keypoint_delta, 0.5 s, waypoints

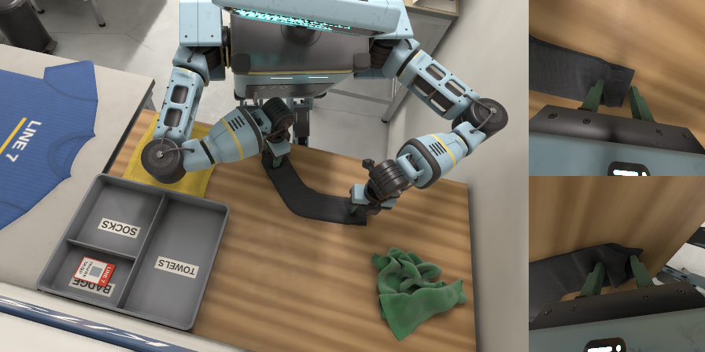R 67 883 529, 0 100 -1, -44 1 90, 46. L 329 882 352, 0 100 1, 100 0 -10, 45. Base. Camera 1698, 4 89 46, 100 -5 0

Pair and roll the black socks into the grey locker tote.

R501505498486502527510500480 L500501500535499496465499504 B500500500
